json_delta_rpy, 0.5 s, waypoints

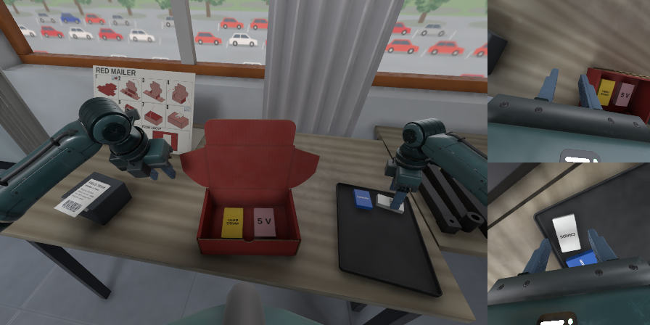R 519 -436 50, -6 -12 -99, -90 44 0, 65. L 500 202 156, 35 -13 -93, -2 -99 13, 36. Base. Head 0 41. Camera 113 0 534, 75 0 -66, 0 -100 0

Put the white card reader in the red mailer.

{"right": {"position": {"x": -1.2, "y": -5.2, "z": -32.9}, "rotation": {"roll": 0.0, "pitch": -0.3, "yaw": 0.1}, "grip": 0.51}, "left": {"position": {"x": 0.0, "y": 0.0, "z": 0.2}}, "base": {"forward": -0.2, "left": 0.2, "turn_left": 0.0}, "head": {"pan": -0.1, "tilt": 0.0}}
